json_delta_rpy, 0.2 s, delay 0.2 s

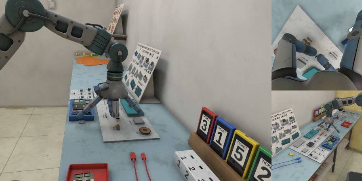R 539 -254 38, -1 -3 -100, 35 94 -3, 8, tips 0 -13 127, 124 0 138, 0 13 127, -124 0 138. Camera 178 -834 389, 60 74 -31, 80 -60 11

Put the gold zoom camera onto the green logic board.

{"arm": {"position": {"x": 0.5, "y": -6.8, "z": -2.3}, "grip": 0.04}}
